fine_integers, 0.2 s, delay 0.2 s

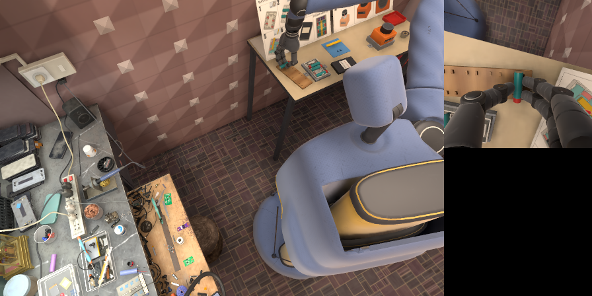R 729 -22 830, 0 1 -100, 89 45 1, 12, tips 0 -18 176, 15 17 178, -15 17 178. Base. Camera -238 426 1849, 47 -3 -88, -17 -98 -6
72937,-2185,83020,16515,26718,123,1223,0,-1765,17618,1517,1695,17815,-1517,1721,17785,0,0,0

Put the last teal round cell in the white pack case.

72968,-2208,84976,16289,26872,137,0,0,-729,17235,1517,794,17486,-1517,870,17495,-1,-1,2
